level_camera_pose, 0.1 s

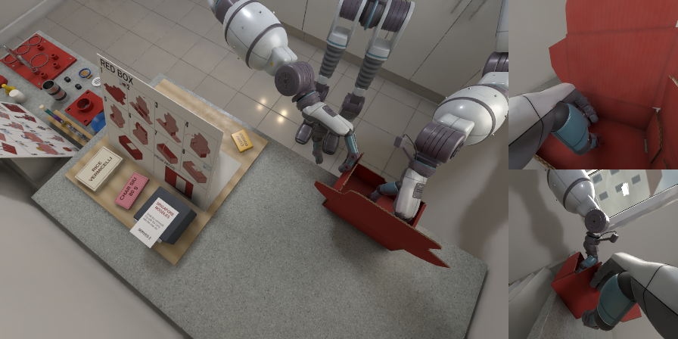R 211 667 293, 3 75 -66, 79 -42 -44, 53, tips 22 21 153, 30 95 155, 6 94 154. L 327 741 164, -49 87 -8, -5 6 100, 24, tips 21 -36 153, 30 -80 154, 6 -80 154. Base. Camera 1620, -2 93 37, 100 2 0
R553667323503575434579458456053t500500500i500500500m500500500 L582685291451587492495506600024t500500500i500500500m500500500 B500500500

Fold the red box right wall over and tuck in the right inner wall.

R557666318511578438570450450054m499502500 L582688291451587494495504600027i500501500m499494504
